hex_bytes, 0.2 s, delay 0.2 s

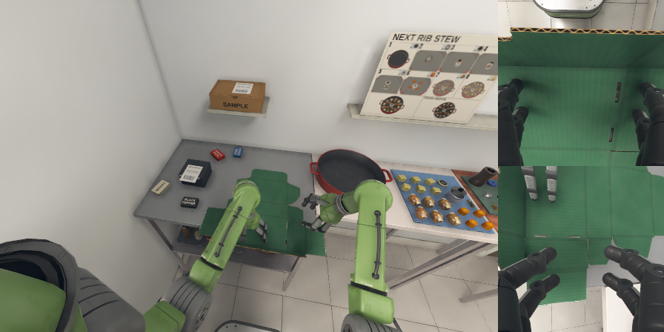R 216 627 357, -37 88 29, 17 -25 95, 53, tips 19 -35 146, 18 34 147, -18 34 147, -18 -35 147. L -7 738 345, 1 100 0, -98 1 18, 126, tips 18 74 147, 18 -74 147, -18 -74 147, -18 74 147. Base. Camera 760, 0 72 69, 100 0 0

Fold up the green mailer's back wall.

7DC85E8068DD8E589C93680080080080080080080080080080080080080180A84B80080080000F800800800800800800800800800800800800800800800
